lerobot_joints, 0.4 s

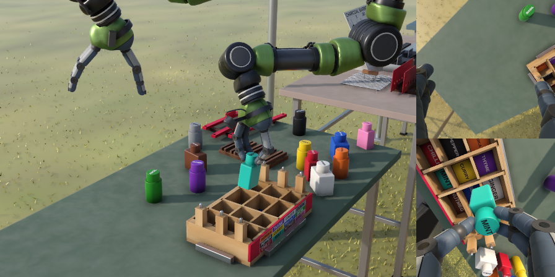R joints -22 7 86 30 -109 69, 430 -37 961, 4 -11 -99, 76 -64 10, 20, tips 0 -19 144, 12 18 146, -12 17 146. L joints -9 61 30 20 -115 32, 737 88 1164, 17 -2 -99, -92 -36 -15, 126, tips 0 75 145, 12 -74 147, -12 -74 147. Torso joints 841. Base. Camera 310 1200 1529, 17 -91 -39, -98 -18 -1
{"right_j1.pos": -22.5, "right_j2.pos": 6.5, "right_j3.pos": 85.9, "right_j4.pos": 30.5, "right_j5.pos": -109.4, "right_j6.pos": 69.5, "right_grip.pos": 16, "right_thumb_x.pos": 0.0, "right_thumb_y.pos": -19.3, "right_thumb_z.pos": 144.0, "right_index_x.pos": 11.5, "right_index_y.pos": 18.3, "right_index_z.pos": 146.5, "right_middle_x.pos": -11.5, "right_middle_y.pos": 17.3, "right_middle_z.pos": 146.3, "left_j1.pos": -8.5, "left_j2.pos": 60.5, "left_j3.pos": 30.0, "left_j4.pos": 20.3, "left_j5.pos": -115.2, "left_j6.pos": 32.3, "left_grip.pos": 100, "left_thumb_x.pos": 0.0, "left_thumb_y.pos": 75.2, "left_thumb_z.pos": 145.4, "left_index_x.pos": 11.5, "left_index_y.pos": -74.1, "left_index_z.pos": 146.5, "left_middle_x.pos": -11.5, "left_middle_y.pos": -74.1, "left_middle_z.pos": 146.5, "t1.pos": 841.2, "forward.pos": 0.0, "left.pos": 0.0, "turn_left.pos": 0.0}

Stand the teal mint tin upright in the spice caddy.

{"right_j1.pos": -33.9, "right_j2.pos": 13.1, "right_j3.pos": 72.2, "right_j4.pos": 34.7, "right_j5.pos": -103.3, "right_j6.pos": 80.3, "right_grip.pos": 4, "right_thumb_x.pos": 0.0, "right_thumb_y.pos": -0.9, "right_thumb_z.pos": 137.0, "right_index_x.pos": 11.5, "right_index_y.pos": 0.5, "right_index_z.pos": 139.4, "right_middle_x.pos": -11.5, "right_middle_y.pos": 0.9, "right_middle_z.pos": 139.9, "left_j1.pos": -8.5, "left_j2.pos": 60.5, "left_j3.pos": 30.0, "left_j4.pos": 20.3, "left_j5.pos": -115.3, "left_j6.pos": 32.3, "left_grip.pos": 100, "left_thumb_x.pos": 0.0, "left_thumb_y.pos": 75.2, "left_thumb_z.pos": 145.4, "left_index_x.pos": 11.5, "left_index_y.pos": -74.1, "left_index_z.pos": 146.5, "left_middle_x.pos": -11.5, "left_middle_y.pos": -74.1, "left_middle_z.pos": 146.5, "t1.pos": 841.2, "forward.pos": 0.0, "left.pos": 0.0, "turn_left.pos": 0.0}
